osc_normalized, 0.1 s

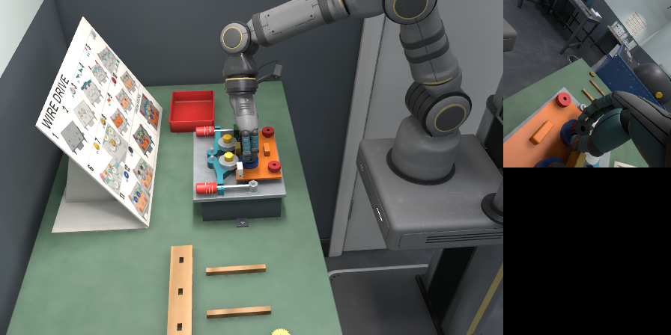R 448 43 941, 1 -2 -100, 1 100 -2, 21, tips 14 22 104, 21 56 105, 6 56 105. Base. Camera 507 832 1583, -6 -75 -66, -100 8 0

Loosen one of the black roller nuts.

[0.003, -0.005, 0.000, -0.001, 0.009, 0.299, 0.85, 0.000, 0.000, 0.000, 0.000, 0.000, 0.000, 0.000, 0.000, 0.000, 0.000, 0.000, 0.000]
